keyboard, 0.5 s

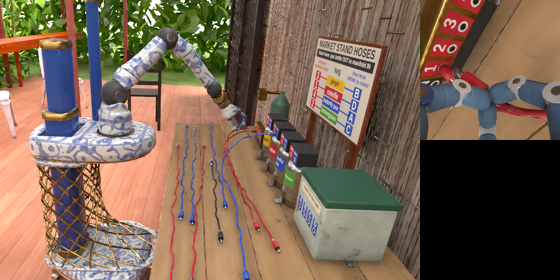R 198 522 1563, 61 79 7, -79 61 -6, 2, tips 0 -8 129, 10 2 133, -9 2 134. Base. Camera 606, 3 36 93, 100 -7 0

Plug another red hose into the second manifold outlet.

> d15 f11 w3 e1 x2
